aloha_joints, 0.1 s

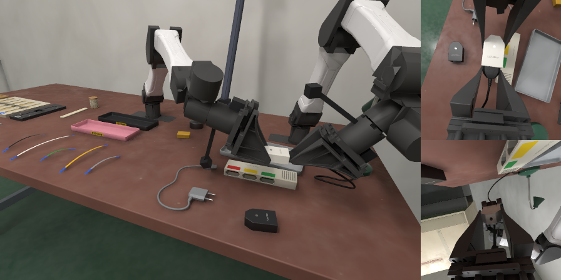R joints 45 50 65 4 39 -23, 410 226 899, -16 94 -30, -99 -17 0, 39. L joints -21 23 95 75 54 71, 400 287 909, 5 -61 -79, -99 -10 1, 34. Camera 869 266 1135, -85 -31 -42, -36 93 4
[-0.368, 0.395, 1.657, 1.302, 0.937, 1.237, 0.46, 0.790, 0.865, 1.140, 0.062, 0.679, -0.394, 0.52]

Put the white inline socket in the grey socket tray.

[-0.367, 0.395, 1.657, 1.298, 0.937, 1.237, 0.32, 0.790, 0.865, 1.138, 0.067, 0.683, -0.402, 0.39]
